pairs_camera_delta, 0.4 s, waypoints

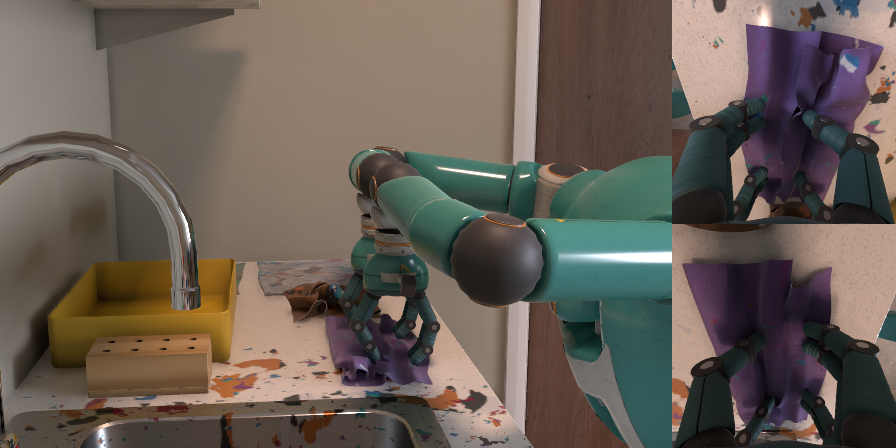R 69 160 1278, 1 98 18, 99 -3 11, 41, tips 0 -30 146, 12 28 146, -12 28 146. L 83 181 1170, 0 98 18, -99 2 -10, 41, tips 0 29 145, 12 -28 146, -12 -28 146. Base. Camera 412, -1 -98 -18

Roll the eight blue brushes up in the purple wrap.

R: position x=+0 y=-9 z=-2 rotation rx=+0.5 ry=+0.0 rz=-0.1 grip=-1 thumb thumb_x=+0 thumb_y=+1 thumb_z=-1 index index_x=+0 index_y=+1 index_z=+0 middle middle_x=+0 middle_y=+1 middle_z=+0 | L: position x=+0 y=-8 z=-1 rotation rx=+0.1 ry=+0.1 rz=-0.4 grip=-9 thumb thumb_x=+0 thumb_y=-6 thumb_z=-1 index index_x=+0 index_y=+5 index_z=-1 middle middle_x=+0 middle_y=+5 middle_z=-1 | base forward=+0 left=+0 turn_left=+0.0
